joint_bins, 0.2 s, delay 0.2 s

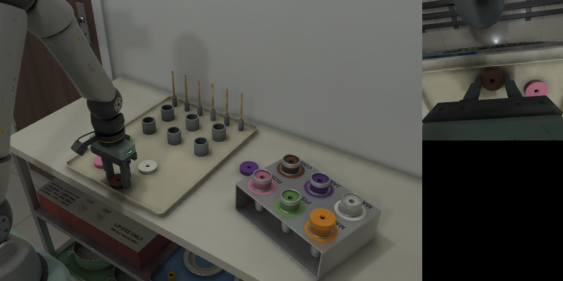R joints -10 23 2 131 -2 25 14, 404 74 18, 0 0 -100, 1 100 0, 47. Torso joints 507. Base. Camera -154 -628 735, 66 49 -57, 58 -81 -2

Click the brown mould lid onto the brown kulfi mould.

129 119 129 127 129 138 127 86 128 128 128 128
